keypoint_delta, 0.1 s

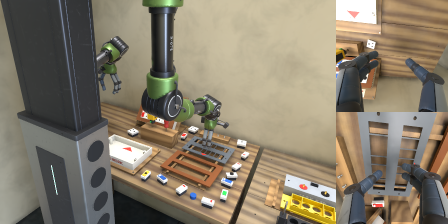R 219 621 1024, 0 100 0, -37 0 -93, 42, tips 0 -30 146, 12 29 147, -12 29 147. L -288 425 1199, 0 100 0, -87 0 49, 60, tips 0 39 146, 12 -38 147, -12 -38 147. Base. Camera 676, 1 41 91, 100 -3 0

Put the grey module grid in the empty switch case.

R500524500497499495502499506t500505500i500496500m500496500 L500500500496500502504500498t500500500i500500500m500500500 B500500500
